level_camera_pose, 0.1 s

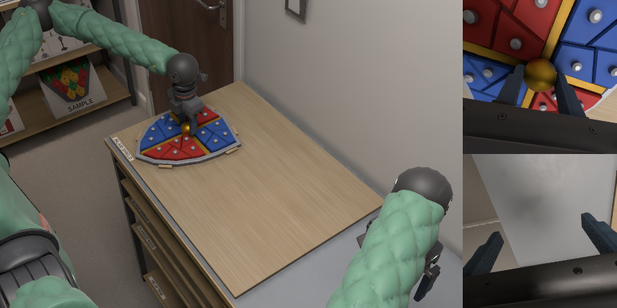R 286 812 522, 0 100 0, -59 0 81, 110. L -143 1033 1174, 0 100 0, 66 0 -75, 43. Base. Camera 1084, -1 70 71, 100 1 0
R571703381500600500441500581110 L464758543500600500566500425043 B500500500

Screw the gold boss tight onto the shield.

R572703381 L464758543500600500524500403033
